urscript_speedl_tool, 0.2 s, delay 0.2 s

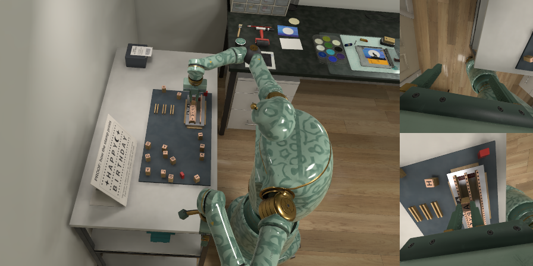R 55 1258 1138, 0 100 -1, 100 0 -3, 19. L 98 1154 437, 0 100 1, 11 -1 99, 110. Base. Camera 2165, 5 80 59, 100 -7 0

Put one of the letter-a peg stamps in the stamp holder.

speedl(in_tool([-0.005, -0.003, 0.042, 0.00, 0.00, 0.00]), a=5) # right
rq_move(255) # right
speedl(in_tool([0.000, 0.000, 0.000, 0.00, 0.00, 0.00]), a=5) # left
rq_move(0) # left
set_base([0.000, 0.000, 0.00])
